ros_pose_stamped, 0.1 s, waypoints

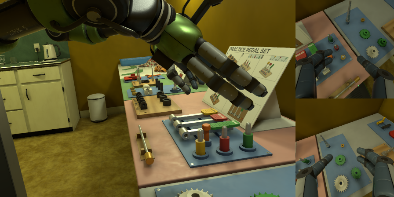R 614 -320 246, 75 -14 -65, -18 -98 0, 59, tips 0 -39 145, 12 37 146, -12 37 146. L 579 -63 200, 50 -28 -82, -49 -87 0, 60, tips 0 39 145, 12 -38 146, -12 -38 146. Base. Camera 492 -644 325, -5 97 -25, 100 3 -8
right_pose: {position: {x: 0.6138, y: -0.3196, z: 0.2465}, orientation: {x: 0.903, y: -0.083, z: 0.419, w: 0.038}}
right_gripper: {position: 0.0592}
right_thumb: {thumb_x: 0.0000, thumb_y: -0.0389, thumb_z: 0.1455}
right_index: {index_x: 0.0115, index_y: 0.0375, index_z: 0.1464}
right_middle: {middle_x: -0.0115, middle_y: 0.0375, middle_z: 0.1464}
left_pose: {position: {x: 0.5792, y: -0.0629, z: 0.2005}, orientation: {x: 0.923, y: -0.242, z: 0.291, w: 0.076}}
left_gripper: {position: 0.0603}
left_thumb: {thumb_x: 0.0000, thumb_y: 0.0394, thumb_z: 0.1450}
left_index: {index_x: 0.0115, index_y: -0.0380, index_z: 0.1464}
left_middle: {middle_x: -0.0115, middle_y: -0.0380, middle_z: 0.1464}
base: {forward: 0.0000, left: 0.0000, turn_left: 0.000}

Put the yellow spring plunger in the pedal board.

right_pose: {position: {x: 0.6136, y: -0.3199, z: 0.1988}, orientation: {x: 0.903, y: -0.083, z: 0.419, w: 0.039}}
right_gripper: {position: 0.0591}
right_thumb: {thumb_x: 0.0000, thumb_y: -0.0386, thumb_z: 0.1449}
right_index: {index_x: 0.0115, index_y: 0.0382, index_z: 0.1464}
right_middle: {middle_x: -0.0115, middle_y: 0.0382, middle_z: 0.1464}
left_pose: {position: {x: 0.5790, y: -0.0632, z: 0.1526}, orientation: {x: 0.923, y: -0.242, z: 0.290, w: 0.076}}
left_gripper: {position: 0.0605}
left_thumb: {thumb_x: 0.0000, thumb_y: 0.0397, thumb_z: 0.1450}
left_index: {index_x: 0.0115, index_y: -0.0384, index_z: 0.1464}
left_middle: {middle_x: -0.0115, middle_y: -0.0384, middle_z: 0.1464}
base: {forward: 0.0002, left: 0.0002, turn_left: 0.001}
